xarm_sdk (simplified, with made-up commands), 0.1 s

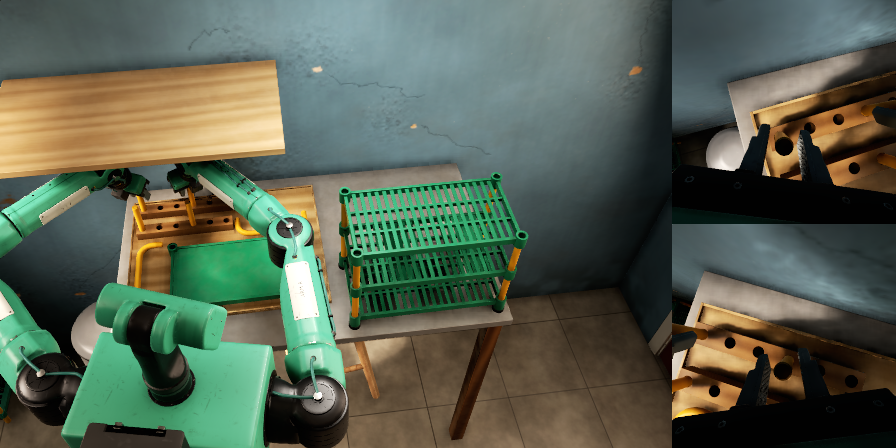R 771 198 94, 33 28 -90, 64 -77 0, 32. L 739 328 94, 43 -8 -90, -21 -98 -1, 32. Base. Camera -435 -331 1363, 66 6 -75, 9 -100 0
right.set_servo_cartesian([770.9, 197.7, 94.4, -179.7, -25.5, 39.6])
right.set_gripper_position(246)
left.set_servo_cartesian([738.9, 327.9, 93.9, -179.3, -25.7, -12.6])
left.set_gripper_position(245)
base.move(0.0, 0.0, 0.0)

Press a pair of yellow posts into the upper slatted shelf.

right.set_servo_cartesian([775.1, 200.3, 83.3, -179.9, -25.7, 39.6])
left.set_servo_cartesian([744.1, 327.2, 84.3, -179.1, -26.0, -12.5])
base.move(-0.1, 0.1, 0.0)
